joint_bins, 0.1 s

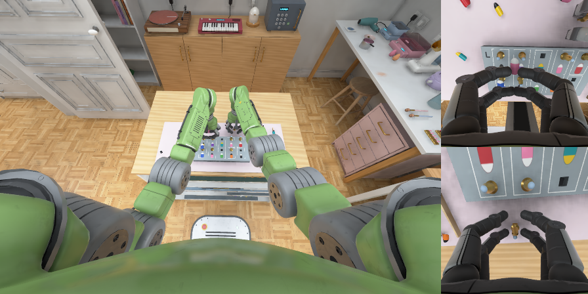R joints -13 41 10 37 146 107 71, 633 -71 40, -1 0 -100, 4 100 -1, 20, tips 18 -18 147, 18 18 147, -18 18 147, -18 -18 147. L joints -15 3 61 37 136 125 -119, 546 72 103, 0 0 -100, -1 -100 0, 8, tips 18 12 130, 18 -12 132, -18 -6 130, -18 6 130. Torso joints 782. Base. Camera 100 1 790, 48 1 -88, 2 -100 0

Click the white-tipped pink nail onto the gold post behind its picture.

128 128 128 127 128 128 128 19 128 129 128 128 127 128 128 127 128 128 129 128 128 128 128 128 128 129 128 0 128 128 128 128 128 128 128 128 128 128 128 128 127 128 128 128
